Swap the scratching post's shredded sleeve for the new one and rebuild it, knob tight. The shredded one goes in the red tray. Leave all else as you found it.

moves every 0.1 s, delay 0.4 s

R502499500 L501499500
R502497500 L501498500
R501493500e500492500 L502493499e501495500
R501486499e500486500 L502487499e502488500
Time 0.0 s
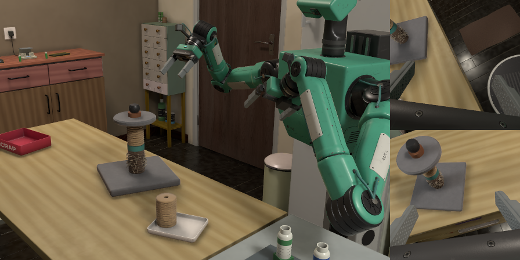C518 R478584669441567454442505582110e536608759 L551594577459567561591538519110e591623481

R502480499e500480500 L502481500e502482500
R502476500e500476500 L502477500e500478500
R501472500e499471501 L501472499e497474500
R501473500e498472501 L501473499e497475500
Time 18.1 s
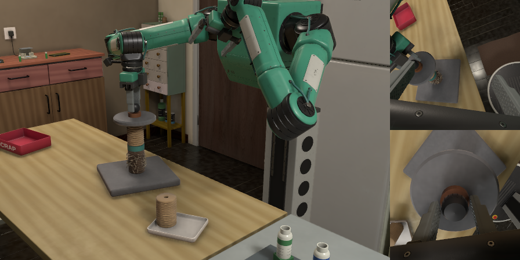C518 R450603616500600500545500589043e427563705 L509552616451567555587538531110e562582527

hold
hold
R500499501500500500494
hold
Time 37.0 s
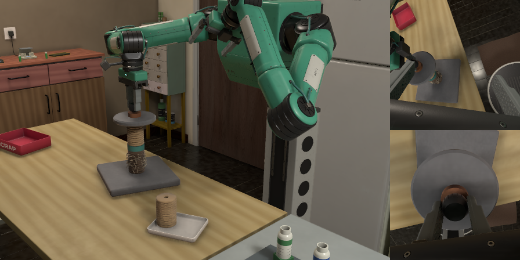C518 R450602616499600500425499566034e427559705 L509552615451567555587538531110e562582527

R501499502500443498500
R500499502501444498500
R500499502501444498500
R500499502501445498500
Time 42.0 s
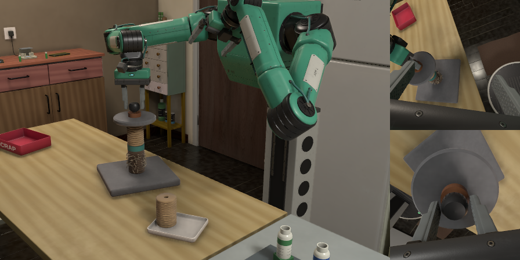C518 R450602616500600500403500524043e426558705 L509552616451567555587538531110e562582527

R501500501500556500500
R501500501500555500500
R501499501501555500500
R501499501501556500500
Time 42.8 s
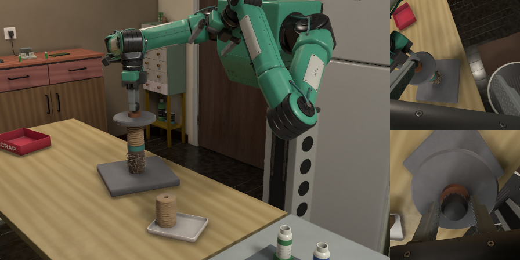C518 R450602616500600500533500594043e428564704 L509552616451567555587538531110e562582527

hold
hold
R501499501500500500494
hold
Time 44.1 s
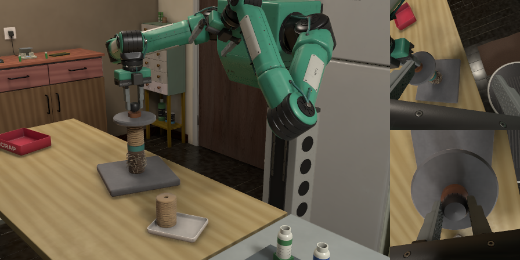C518 R450602616500600500587500550034e428567704 L509552616451567555587538531110e562582527

R501499501499445500500
R501499501499445499500
R501499501500445499500
R501499501499444499500
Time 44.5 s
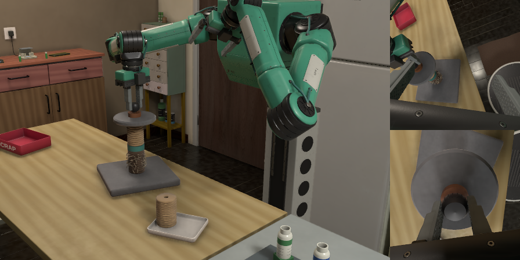C518 R450602616500600500550500586034e428565704 L509552616451567555587538531110e562582527

R501499501499444499500
R501499501500443499500
R501499501499444499500
R501499501499444500500
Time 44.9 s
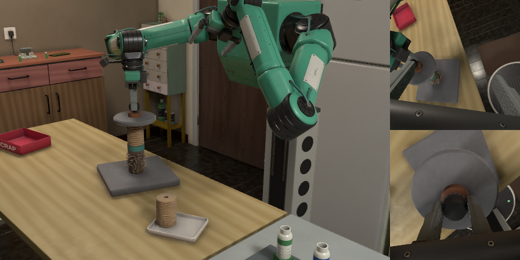C518 R450602616500600500471500596034e427562704 L509552616451567555587538531110e562582527

R501499501499444500500
R501499501500444500500e499492499
R500499501500445500500
R500499501500444500500
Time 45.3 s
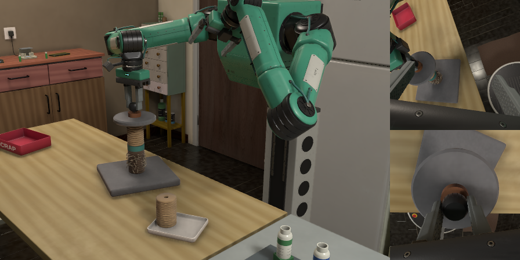C518 R450602616500600500410500543034e427560705 L509552616451567555587538531110e562582527

R501500501500444499500
R501499501500445499500
R501499501499444500500
R500499501499444500500
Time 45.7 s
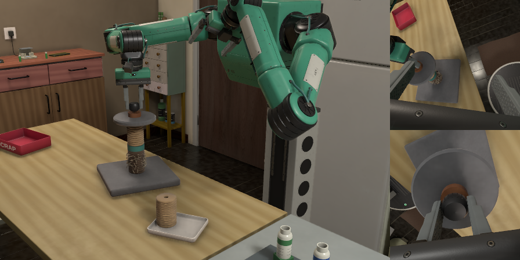C518 R450602616500600500408500462034e426557705 L509552616451567555587538531110e563582527

R500499501500444500500
R500499501500444500500
R500499501500444500500
R500499501500445500500
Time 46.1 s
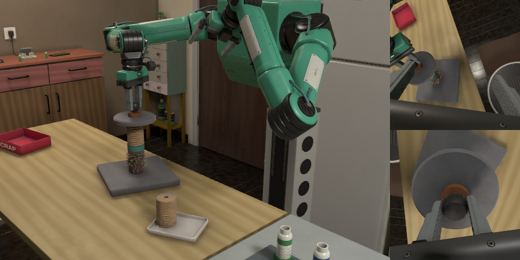C518 R450602616500600500466500406034e426555705 L509552616451567555587538531110e563582527

R501499501500444500500
R501498501499444499500
R501498501499444499500
R500498501500444500500
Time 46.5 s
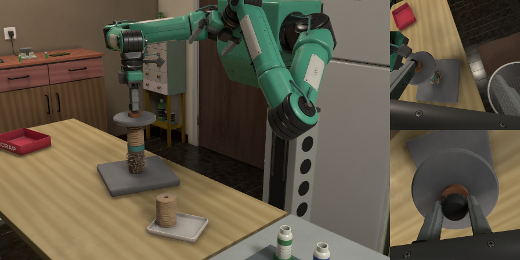C518 R450602616500600500546500411034e426554705 L509552616451567555587538531110e563582527

R501498501500451500500
R501498501500459500500
R500499501500474500500
hold
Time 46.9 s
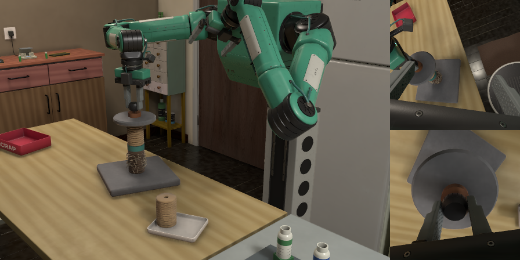C518 R450602616500600500596500474034e426552705 L509552616451567555587538531110e563582527

R501499501
hold
hold
R501498501
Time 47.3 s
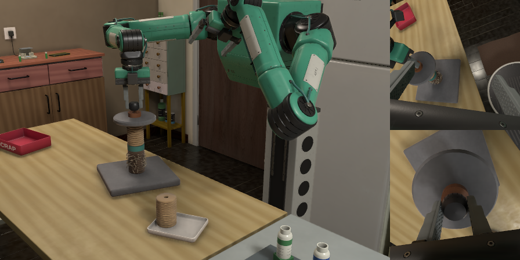C518 R450601616500600500599500514034e426552705 L509552616451567555587538531110e563582527

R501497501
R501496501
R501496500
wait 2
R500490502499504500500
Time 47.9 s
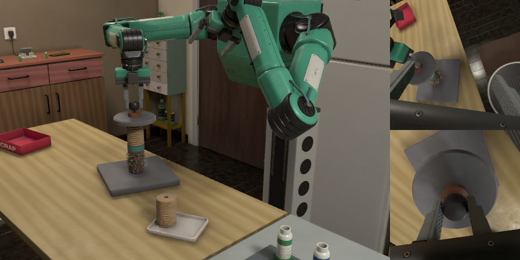C518 R450601616500600500599500513034e426551705 L509552616451567555587538531110e563582527

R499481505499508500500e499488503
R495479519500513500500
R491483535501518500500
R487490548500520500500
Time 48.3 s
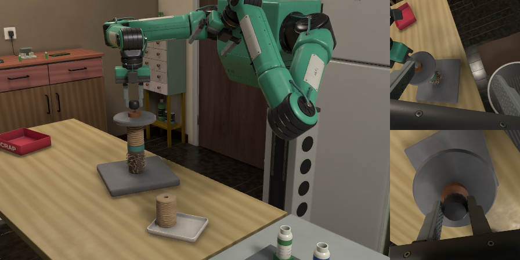C518 R450600616500600500599500513034e425550705 L509552616451567555587538531110e563582527

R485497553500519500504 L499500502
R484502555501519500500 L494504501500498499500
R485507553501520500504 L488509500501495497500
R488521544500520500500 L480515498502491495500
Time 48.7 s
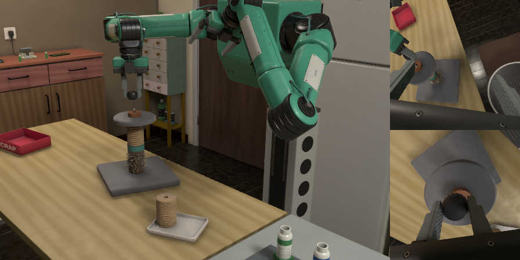C518 R447592626500600500600500491035e425546719 L509552615451567555587538531110e563582527

R491536534500519500500 L473521498502488494495
R494547523501519500500 L467525497502486492500
R496552513501520500500 L465527496502485492494
R498554509500520500500e505518507 L464528496502484492500
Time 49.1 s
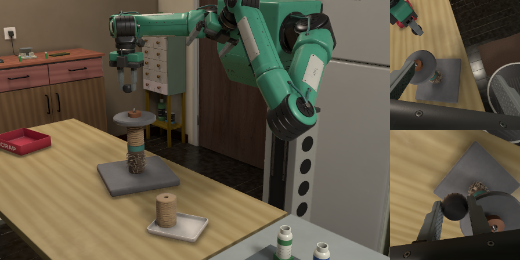C518 R440595648500600500593500462034e428548742 L505555616450568553587535536110e562584528

R499553508500519501500 L464527496502484492493
R500553508500519501500 L465527497503484492500
R500555508500519500500 L465528497503484492490
R499554507500519500500 L465528496502484492500
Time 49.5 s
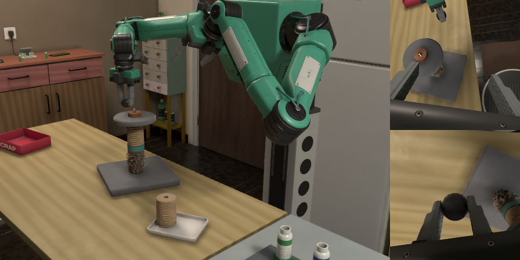C518 R437616657501600500577500437034e432557750 L491566614448573545580523555099e558588533

R499552505500520501500 L465527496502485492490
R500548503500520501500 L467525497503486492500
R501541501499518500500 L471522497502487493496
R502528500499515500500 L478517497501489495500
